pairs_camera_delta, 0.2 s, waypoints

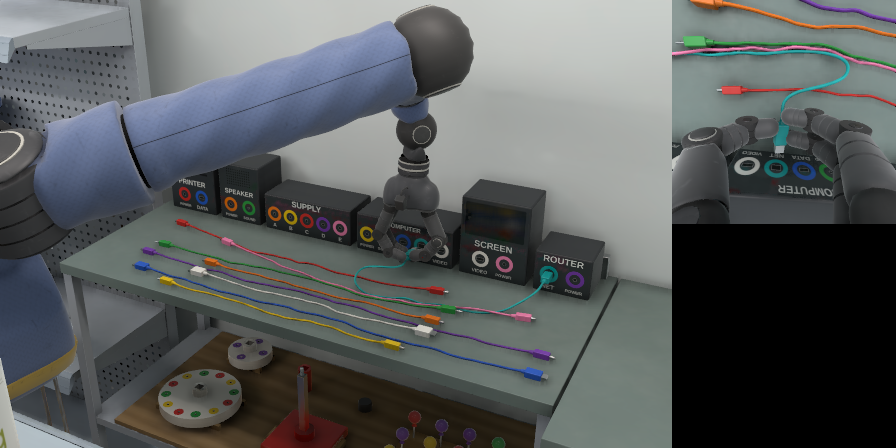R 141 67 1688, -4 93 36, -91 -19 37, 5, tips 0 -17 160, 15 6 161, -15 13 163. Base. Camera 824, -2 -91 -42

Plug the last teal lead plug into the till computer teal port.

position x=-4 y=+2 z=-8 rotation rx=-0.2 ry=-0.1 rz=+0.2 grip=-5 thumb thumb_x=+0 thumb_y=+20 thumb_z=-13 index index_x=+0 index_y=-17 index_z=-11 middle middle_x=+0 middle_y=-19 middle_z=-12 | base forward=+0 left=+0 turn_left=+0.0
